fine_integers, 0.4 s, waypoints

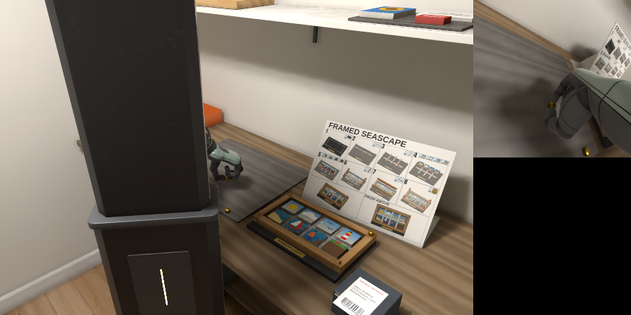R 425 -167 43, 0 0 -100, 18 -98 0, 4, tips 22 38 128, 25 70 131, 8 52 80, -13 49 72. Base. Camera -776 -137 782, 88 -5 -47, -7 -100 -3
42465,-16694,4322,-31274,-2789,7,385,2208,3826,12801,2455,7022,13056,828,5220,8038,-1336,4918,7173,0,0,0

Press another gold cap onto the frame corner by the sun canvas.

40805,-25264,6162,-31067,-4466,12,0,2264,4352,12619,2554,6437,12755,828,5271,7743,-1336,5043,6825,2,12,-4
